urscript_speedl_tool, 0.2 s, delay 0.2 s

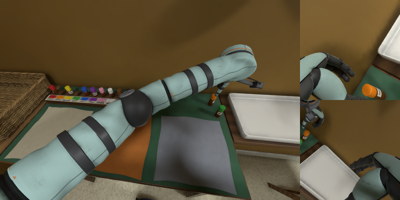R 417 212 129, 0 100 0, 19 0 98, 81, tips 13 -10 103, 18 89 104, 3 90 105. L 260 366 362, -1 100 0, -39 -1 -92, 41, tips 13 -12 105, 18 -65 105, 3 -65 105. Base. Head 12 34. Camera 469, -4 76 65, 100 6 0

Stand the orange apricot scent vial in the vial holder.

speedl(in_tool([0.002, 0.001, 0.000, 0.00, 0.00, 0.00]), a=5) # right
rq_move(0) # right
set_thumb([0.000, 0.000, 0.000]) # right
set_index([0.000, 0.000, 0.000]) # right
set_middle([0.000, 0.000, 0.000]) # right
speedl(in_tool([-0.001, -0.001, 0.068, 0.00, 0.00, 0.00]), a=5) # left
rq_move(127) # left
set_thumb([0.000, 0.000, 0.000]) # left
set_index([0.000, 0.000, 0.000]) # left
set_middle([0.000, 0.000, 0.000]) # left
set_base([0.000, 0.000, 0.00])
set_head([0.00, 0.00])
